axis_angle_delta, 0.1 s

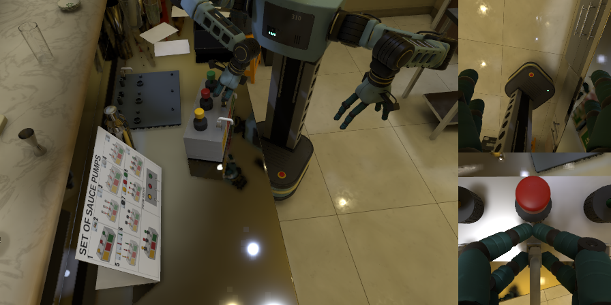R 430 -102 199, 16 -39 -91, -93 -37 0, 0, tips 18 -9 129, 19 5 128, -19 13 130, -19 -12 131. L 423 381 337, 0 0 -100, 73 -69 0, 112, tips 19 66 131, 19 -66 131, -19 -66 131, -19 66 131. Base. Camera 1162 379 1000, -52 -31 -80, -51 86 0

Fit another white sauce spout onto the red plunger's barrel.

right position: 0.2 0.1 -0.1; rotation: 0.42 -0.79 0.46 0.2; thumb: 0.0 0.1 0.0; index: 0.0 -0.2 -0.1; middle: 0.0 -1.0 -0.4; ring: 0.0 1.0 -0.4
left position: 0.0 0.0 0.0
base: 0.0 0.0 0.0
